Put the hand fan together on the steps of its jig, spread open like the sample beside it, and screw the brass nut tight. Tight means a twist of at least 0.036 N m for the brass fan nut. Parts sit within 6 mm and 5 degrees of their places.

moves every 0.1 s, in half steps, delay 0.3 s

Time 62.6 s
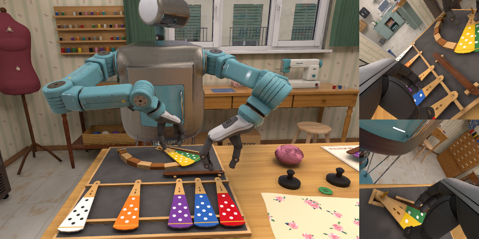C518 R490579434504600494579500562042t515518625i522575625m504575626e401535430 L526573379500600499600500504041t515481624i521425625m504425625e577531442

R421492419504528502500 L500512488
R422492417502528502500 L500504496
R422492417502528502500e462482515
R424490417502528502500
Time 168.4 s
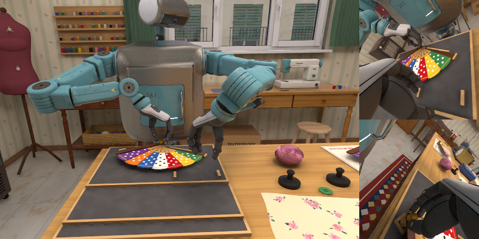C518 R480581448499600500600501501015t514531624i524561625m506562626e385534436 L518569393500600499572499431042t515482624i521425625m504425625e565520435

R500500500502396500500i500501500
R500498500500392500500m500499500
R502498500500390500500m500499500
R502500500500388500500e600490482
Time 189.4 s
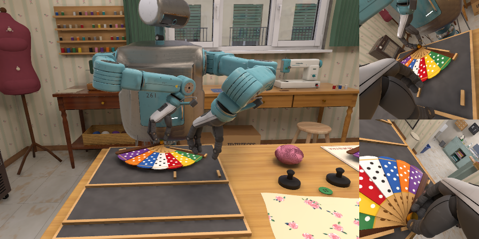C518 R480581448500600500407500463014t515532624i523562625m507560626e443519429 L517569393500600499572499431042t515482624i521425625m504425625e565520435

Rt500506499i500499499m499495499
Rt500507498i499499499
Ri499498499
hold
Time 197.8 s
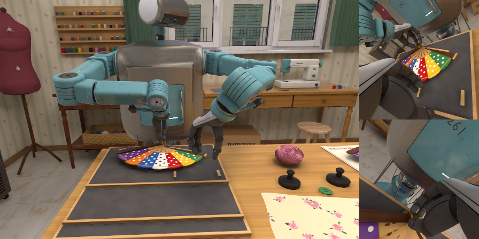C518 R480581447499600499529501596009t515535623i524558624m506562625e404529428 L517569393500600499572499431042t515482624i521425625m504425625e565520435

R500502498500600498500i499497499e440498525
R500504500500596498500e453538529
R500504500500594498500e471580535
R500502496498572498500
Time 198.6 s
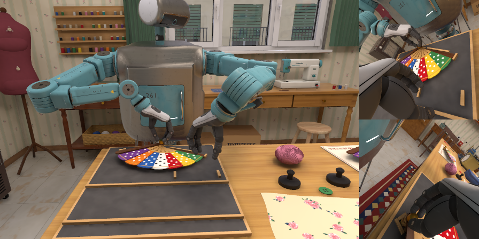C518 R480581448500600500600500493009t514534624i523557624m506559624e385538437 L517569393500600499572499431042t515482624i521425625m504425625e565520435

Rt501502500
Rt500499500i499500500m500500499
Ri500501500m500501500
Rt500498500i500502500m500502500
Rt500498500i500502500m500503501
Rt500496500i500503500m500504500
Rt501492500i500510500m500508500
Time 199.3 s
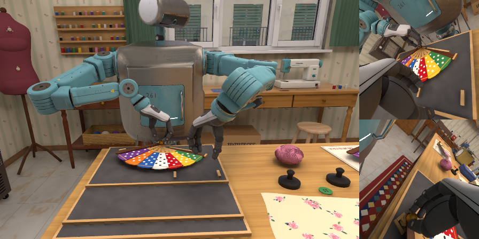C518 R480581448500600500600500491011t514533624i524559625m506559624e385538437 L518569393500600499572499431042t515482624i521425625m504425625e565520435

Ri500511500m500508500
Rm501506501
Rt500497500i500502500
R500492500
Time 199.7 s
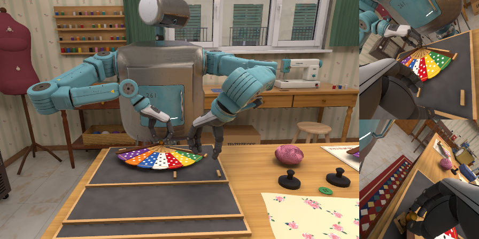C518 R480582447500600500600500492023t514527624i524566625m506566624e385538437 L518569392500600499572499431042t515482624i521425625m504425625e565520435

R500478502m500501500
R496462498502498500500
R490450492502494500500
R474452478500484500500
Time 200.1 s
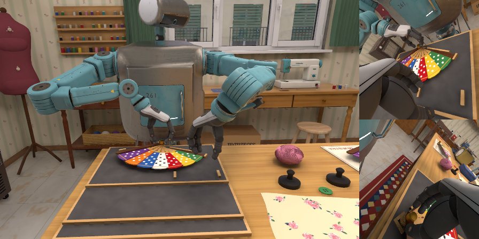C518 R480581447500600500600500492031t515524624i524570625m507570625e385537437 L518569392500600499572499431042t515482624i521425625m504425625e565520435

R459464463500472500500
R447470449500466500500
R441470443500464500500
R441470445500464500500
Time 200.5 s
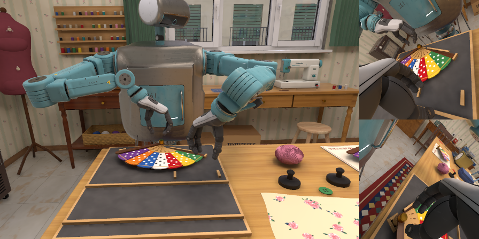C518 R476571444500600500600500500032t515523624i524570625m506570625e379529437 L518569393500600499572499431042t515482624i521425625m504425625e565520435

R445472451500466500500
R457478461500472500500
R472486473500480502500
R486494486500490502500
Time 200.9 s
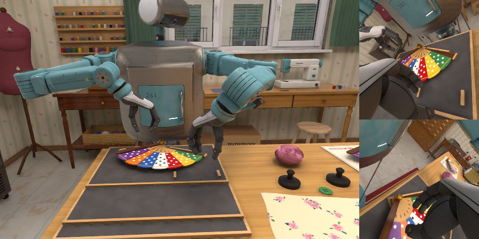C518 R464565433501600500597499526032t515523624i524570625m506570625e372525441 L518569393500600499572499431042t515482624i521425625m504425625e565520435

R494498494
hold
hold
hold
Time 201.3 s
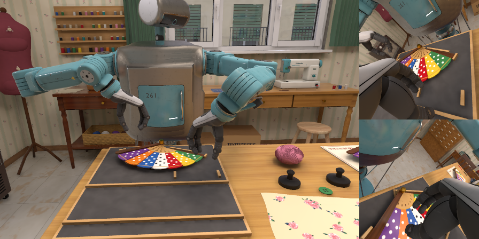C518 R459562428500600501593499537032t515523624i524570625m506570625e372525441 L518569392500600499572499431042t515482624i521425625m504425625e565520435

hold
hold
hold
hold
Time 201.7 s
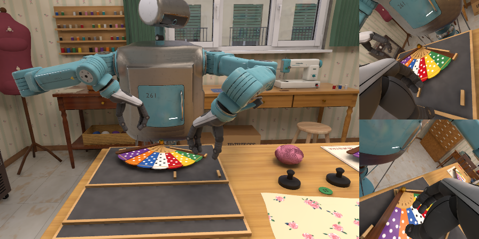C518 R459562428500600501593500537032t515523624i524570625m506570625e372525441 L518569392500600499572499431042t515482624i521425625m504425625e565520435

hold
hold
hold
hold
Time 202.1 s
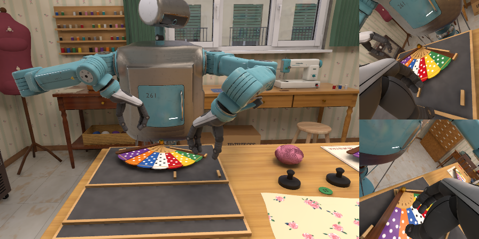C518 R459562428500600501593500537032t515523624i524570625m506570625e372525441 L518569392500600499572499431042t515482624i521425625m504425625e565520435

done
